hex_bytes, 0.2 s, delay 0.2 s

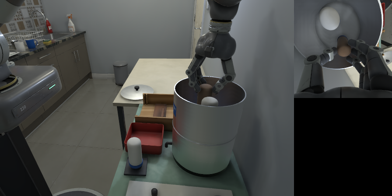R 195 269 559, -6 100 4, -83 -7 55, 41, tips 0 -29 176, 30 22 176, 0 35 179, -30 22 176. Base. Camera 547, -2 49 87, 100 4 0

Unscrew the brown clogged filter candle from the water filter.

7FF8027F27F0822681D2C80079C82680080080080088581F800800800800800800
